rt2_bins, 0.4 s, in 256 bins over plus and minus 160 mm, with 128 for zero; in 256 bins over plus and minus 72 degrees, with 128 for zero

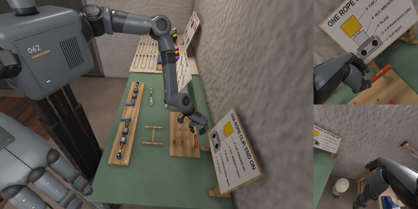R 477 -284 531, 0 0 -100, 100 0 0, 96, tips 17 -13 122, 29 106 123, 6 107 125, -18 107 121. L 630 256 129, 2 1 -100, -93 -35 -3, 21, tips 17 -29 123, 25 -66 124, 6 -67 124, -13 -40 66. Base. Camera 671 -299 794, -34 65 -68, 88 47 2

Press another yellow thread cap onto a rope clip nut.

0 128 128 128 128 128 128 0 128 128 128 128 128 128 128 128 128 128 128 128 101 194 104 128 129 116 192 128 134 129 128 126 129 128 126 129 128 128 129 128 128 128
